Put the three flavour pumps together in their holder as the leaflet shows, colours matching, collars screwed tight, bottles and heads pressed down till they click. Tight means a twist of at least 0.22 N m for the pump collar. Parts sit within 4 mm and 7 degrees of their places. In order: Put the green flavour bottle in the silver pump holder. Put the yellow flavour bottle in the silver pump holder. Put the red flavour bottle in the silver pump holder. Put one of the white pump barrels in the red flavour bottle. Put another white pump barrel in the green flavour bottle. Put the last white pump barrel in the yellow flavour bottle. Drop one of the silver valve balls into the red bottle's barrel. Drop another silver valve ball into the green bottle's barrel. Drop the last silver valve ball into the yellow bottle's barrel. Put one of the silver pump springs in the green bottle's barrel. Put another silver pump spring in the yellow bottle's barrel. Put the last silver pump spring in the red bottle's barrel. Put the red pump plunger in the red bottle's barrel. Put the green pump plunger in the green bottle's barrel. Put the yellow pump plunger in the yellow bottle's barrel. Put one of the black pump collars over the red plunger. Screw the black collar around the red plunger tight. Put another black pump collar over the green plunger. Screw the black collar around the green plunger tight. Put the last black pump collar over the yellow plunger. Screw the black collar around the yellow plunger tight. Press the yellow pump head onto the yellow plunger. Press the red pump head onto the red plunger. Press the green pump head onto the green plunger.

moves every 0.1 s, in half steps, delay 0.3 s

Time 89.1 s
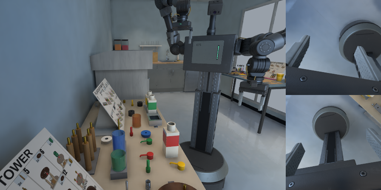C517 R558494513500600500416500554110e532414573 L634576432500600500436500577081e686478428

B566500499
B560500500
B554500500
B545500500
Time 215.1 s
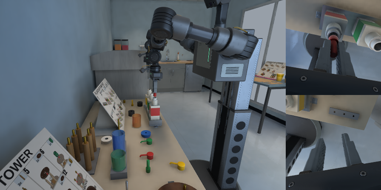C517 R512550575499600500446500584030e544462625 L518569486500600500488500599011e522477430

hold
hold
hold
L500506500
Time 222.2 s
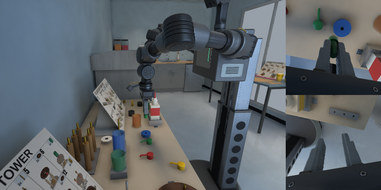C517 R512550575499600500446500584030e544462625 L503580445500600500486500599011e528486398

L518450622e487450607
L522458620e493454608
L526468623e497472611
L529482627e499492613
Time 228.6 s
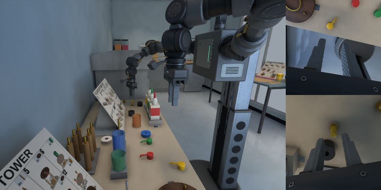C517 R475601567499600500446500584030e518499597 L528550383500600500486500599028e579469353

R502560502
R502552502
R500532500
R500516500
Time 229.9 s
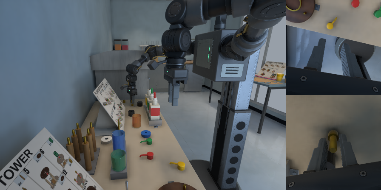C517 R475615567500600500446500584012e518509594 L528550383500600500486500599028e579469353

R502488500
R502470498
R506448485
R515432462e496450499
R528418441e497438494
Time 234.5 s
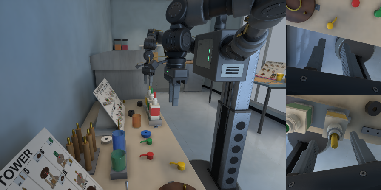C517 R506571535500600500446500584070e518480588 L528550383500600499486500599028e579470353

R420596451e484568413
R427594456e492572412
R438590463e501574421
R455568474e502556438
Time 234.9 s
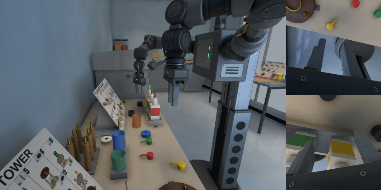C517 R489589524501600500446500584070e513494571 L528550383500600499486501599028e579469353

R472544484
R487520494
hold
hold
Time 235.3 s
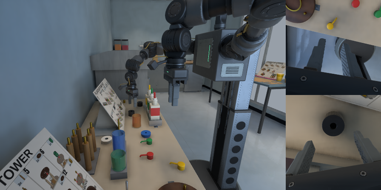C517 R478605518501600500446500584070e513506557 L528550382500600500486500599028e579469353

hold
R502518502
R502534502
R502554502
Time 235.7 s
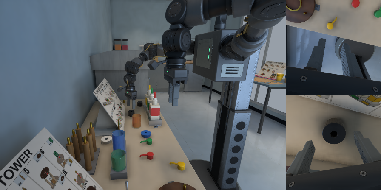C517 R477606517500600500446500584070e513506556 L528550383500600500486500599028e579469353

R500558502
R502552500
R500534500
R500516500
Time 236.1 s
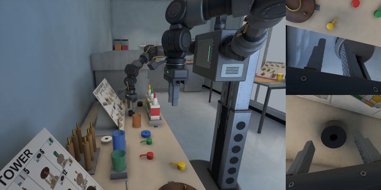C517 R477614518500600500446500584070e514514554 L528550383500600500486500599028e579469353

hold
hold
hold
hold
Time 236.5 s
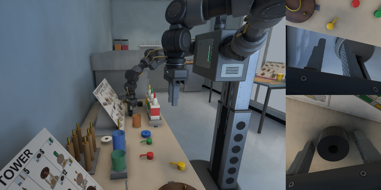C517 R477621517500600500446500584070e515517553 L528550383500600500486500599028e579469353

R500500500500500500469
hold
hold
hold
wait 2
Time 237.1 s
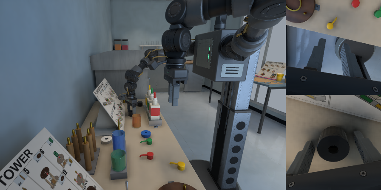C517 R477621517500600500446500584059e515517553 L528550383500600500486500599028e579469353

R500488500
R502470500500500500491
R502458498500490500500
R506458497500476500500
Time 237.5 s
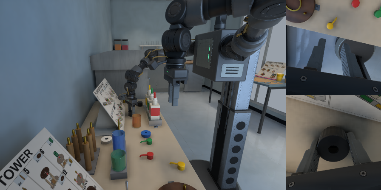C517 R477620517500600500446500584047e515517553 L528550383500600500486500599028e579469353

R511460491500454500500e494452501
R518462486500430500500e494452499
R523462483500414500500e496458501
R523464483500410500500
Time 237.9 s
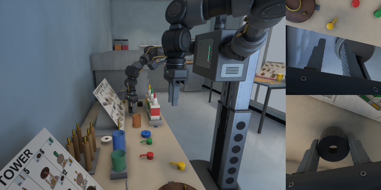C517 R478612517500600500432500574047e514509556 L528550383500600500486500599028e579469353

R521462483500408500500e498460498
R523462481500406498500e501462492
R525462481500406498500e501458494
R523462481500406500500e503464494
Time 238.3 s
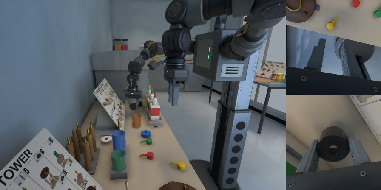C517 R483604513499600500402499519047e513500556 L528550383500600500486500599028e579469353

R523464483500406500500e503468496
R523462483500406500500e505456493
R523460483500406500500e506456489
R525464483502406500500e505468491
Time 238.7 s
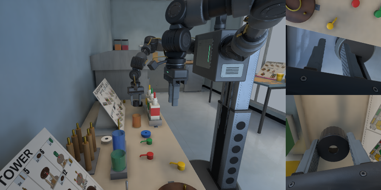C517 R488596509500600500411500454047e514493555 L528550383500600500486500599028e579470353

R523464481500406500500e508462489
R523464481500406500500
R523464483500406500500e510460487
R525464483500406500500e509466491
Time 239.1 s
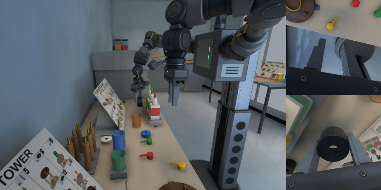C517 R492589506500600500459500409047e515484552 L528550383500600500486500599028e579469353

R523464483500406500500e510466487
R523462481500406500500e515456480
R523464481500406500500e514462486
R525466483500406500500e512470489
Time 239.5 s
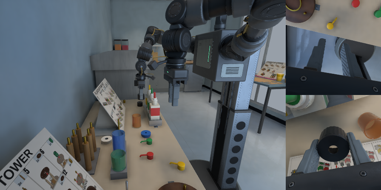C517 R497581502499600500525500403047e517476550 L528550383500600500486500599028e579469353

R523464483500406498500
R523462483500406498500
R523464483500408500500e516466486
R525464481500408500500e516470490
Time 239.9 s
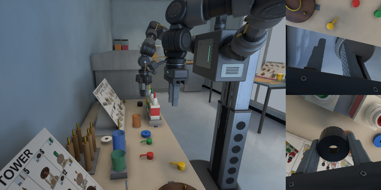C517 R502574498500600500580500440047e520468547 L528550383500600500486500599028e579469353

R523464481500406500500
R523468483500404500500
R523472483500406500500e514478488
R523480481500404500500e512484487
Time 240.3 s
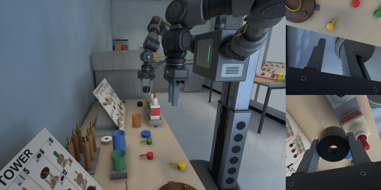C517 R506566494500600500600500503047e524461544 L528550383500600500486500599028e579469353

R523490483500404500500e506494489
R523500483500402500500e506496483
R523504481500406500500e509496479
R523506483500414500500
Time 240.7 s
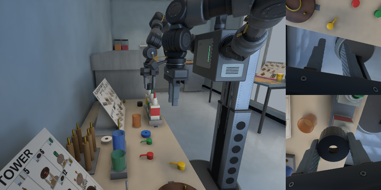C517 R511562491500600500575500566047e527457541 L528550383500600500486500599028e579469353

R518504488500430500500
R511502491500452500500
R507502495500472500500
hold
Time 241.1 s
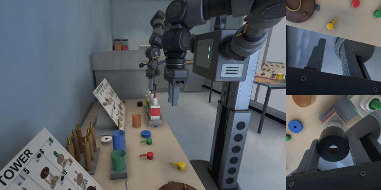C517 R516563487500600500524500597047e529455537 L528550382500600500486500599028e579469353

hold
R500498502500500500500
hold
hold
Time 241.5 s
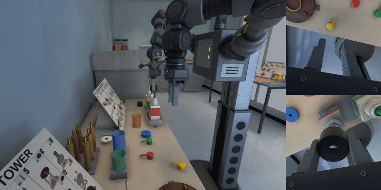C517 R516563486500600500512500599047e530455536 L528550383500600500486500599028e579469353

R500500500
R500504500
R506516499500492500500
R512532498500486500500e489524492
R512548500500482500500e481542493
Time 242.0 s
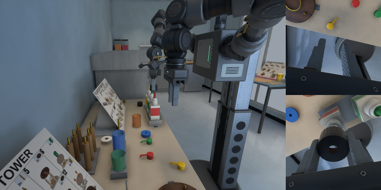C517 R516563486500600500512500599047e530455536 L528550383500600500486500599028e579469353

R506556501500484500500e479550491
R502552500500490500500e485542490
R500540500e489534488
R500522500
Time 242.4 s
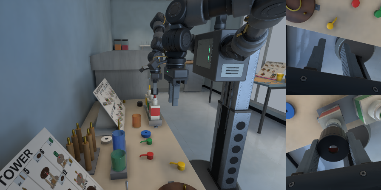C517 R518572486500600500501500600047e526462535 L528550383500600500486500599028e579469353

hold
hold
hold
R500506500
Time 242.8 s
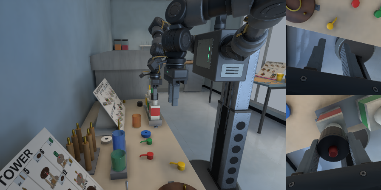C517 R518578486500600500499500600047e525467533 L528550383500600500486500599028e579469353

R500512500e492520503
R500516500e489524505
R500512502e491520505
R500506502e496510501
Re498506502
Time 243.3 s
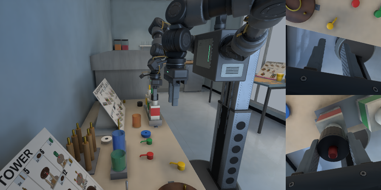C517 R518579486500600500499500600047e524469534 L528550383500600500486500599028e579469353

hold
hold
R500502500500546500500
R500504500500594500500
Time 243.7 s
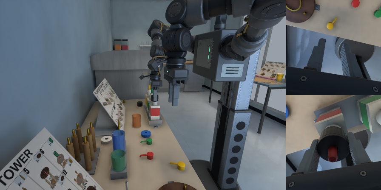C517 R518580486500600500499500600047e523471534 L528550383500600500486500599028e579470353

R500504500500616500500
R500504500500618500500
R500504500500618500500
R500504500500622500500
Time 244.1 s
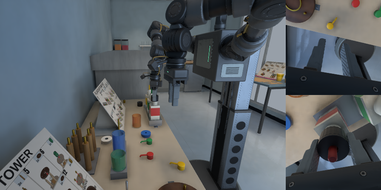C517 R518580486500600500540500592047e521474537 L528550383500600500486500599028e579470353

R500504500500620500500
R500504500500620500500
R500504500500620500500
R500504500500620500500e493524509
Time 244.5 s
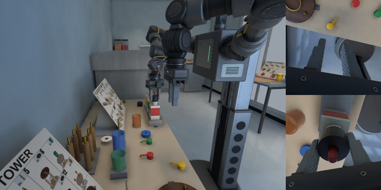C517 R518581486500600500595500531047e519481540 L528550383500600500486500599028e579470353

R500504500500620500500
R500504500500620500500
R500504500500618500500e497510504
R500504500500620500500
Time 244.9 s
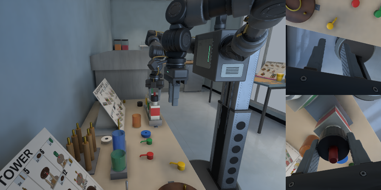C517 R518581486500600500586500450047e517486541 L528550383500600500486500599028e579469353

R500504500500620502500e503492494
R500504500500620500500
R500504500500618500500e500498500
R500504500500620500500e500502498
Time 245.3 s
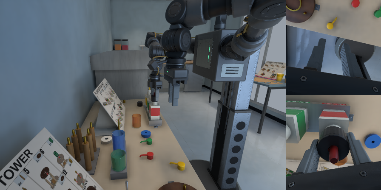C517 R518581486500600500519500402047e517487542 L528550383500600500486500599028e579469353

R500504500500618500500e500502498
R500504500500620500500e500502498
R500504500500620500500
R500504500500620500500e500502498
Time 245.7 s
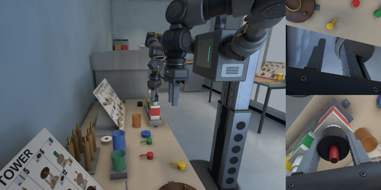C517 R518581486500600500439500421047e517487542 L528550383500600500486500599028e579469353

R500504500500620500500
R500504500500620502500e500498500
R500504500500620500500e500502500
R500504500500612500500
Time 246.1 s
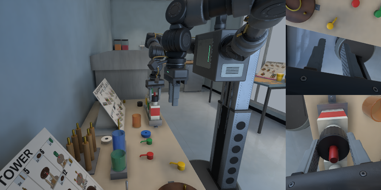C517 R518581486500600500400500492047e517488542 L528550383500600500486500599028e579469353

R500502500500572502500
R500502500500530500500
hold
hold
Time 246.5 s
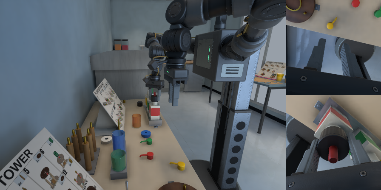C517 R518581486500600500425500567047e516489542 L528550383500600500486500599028e579470353

R500502500500498500510
R500502500500498500509
hold
R500500500
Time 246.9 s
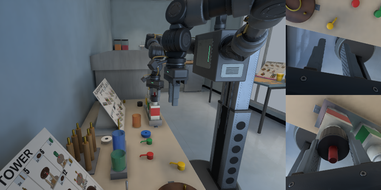C517 R518581486500600500429500571047e516490543 L528550383500600500486500599028e579470353

R500498500500492500500
R500498500500452500500
R500498500500406500500e505474493
R500498500500382500500
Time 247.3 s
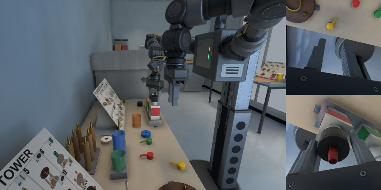C517 R518581486500600500428500570056e516490542 L528550383500600500486500599028e579470353

R500498500500378500500
R500500502500378500500e507470493
R500500500500376500500
R500498500500376500500
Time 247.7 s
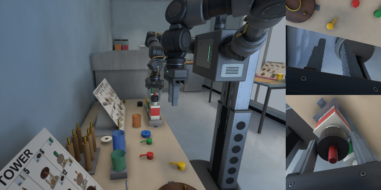C517 R518581486500600500401500512056e517485541 L528550383500600500486500599028e579469353

R502498500500378500500e512466487
R500500502500378500500
R500500502500376500500
R500500500500376500500e505488495
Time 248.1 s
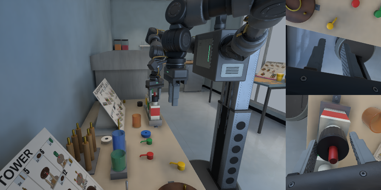C517 R518581486500600500427500431056e519478538 L528550383500600500486500599028e579469353

R500500500500376500500
R500500500500376500500e500500500
R500498500500378500500e500500502
R500500500500378500500e497504504
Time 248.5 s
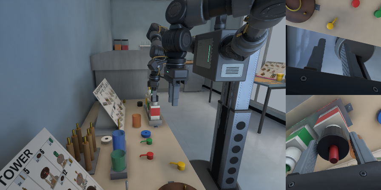C517 R518581486500600500507500400056e521474536 L528550383500600500486500599028e579469353

R500500500500376500500e498504502
R502500500500378500500e500500502
R500500502500378500500e500500500
R500500502500378500500e502496498
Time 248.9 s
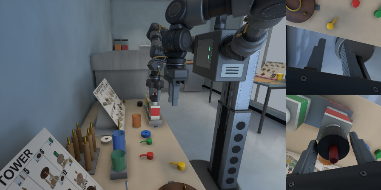C517 R518581486500600500581500442056e521475536 L528550383500600500486500599028e579469353

R500500500500386500483e498504502
R502500500500424500500
Re498506502
hold
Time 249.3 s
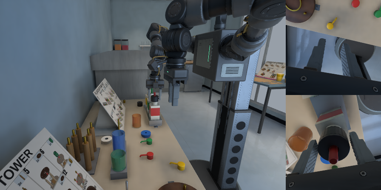C517 R518581486500600500597500524056e521475536 L528550383500600500486500599028e579469353

R500500502500508500500
R500500502500546500492
R500502502500588500500
R500502502500610500500
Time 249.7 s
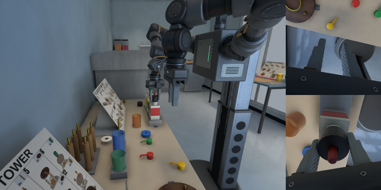C517 R518581486500600500589500545046e521475537 L528550383500600500486500599028e579469353

R500502502500616500500
R500502502500616500500
R500502500500616500500
R500502500500616500500
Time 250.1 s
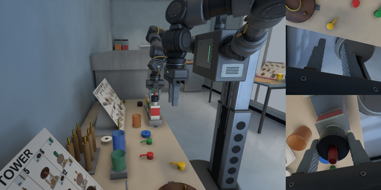C517 R518581486500600500599500486046e518481539 L528550383500600500486500599028e579469353

R500502500500616500500
R500502500500614500500e495520507
R500502500500616500500e500500500
R500502500500616500500
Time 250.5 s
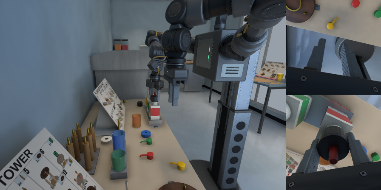C517 R518581486500600500556500417046e517487541 L528550383500600500486500599028e579469353

R500502500500616502500e500498500
R500502500500616500500e500500500
R500502500500616500500e500498500
R500502500500616502500e500502498
